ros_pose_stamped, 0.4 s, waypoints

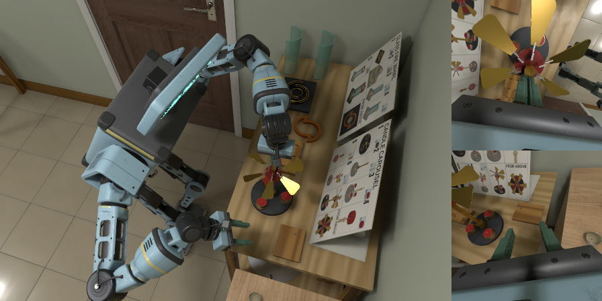R 524 -249 154, 70 40 -60, 50 -87 0, 49. L 534 3 211, 0 -1 -100, -99 -10 0, 2. Base. Camera 706 -661 1311, -26 49 -83, 92 37 -7
right_pose: {position: {x: 0.5237, y: -0.2492, z: 0.1542}, orientation: {x: -0.863, y: -0.230, z: -0.435, w: 0.113}}
right_gripper: {position: 0.0491}
left_pose: {position: {x: 0.5343, y: 0.0029, z: 0.2105}, orientation: {x: 0.742, y: -0.671, z: 0.002, w: 0.002}}
left_gripper: {position: 0.0019}
base: {forward: 0.0000, left: 0.0000, turn_left: 0.000}

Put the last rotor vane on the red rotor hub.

left_pose: {position: {x: 0.5342, y: 0.0029, z: 0.2025}, orientation: {x: 0.742, y: -0.670, z: 0.002, w: 0.002}}
left_gripper: {position: 0.0000}
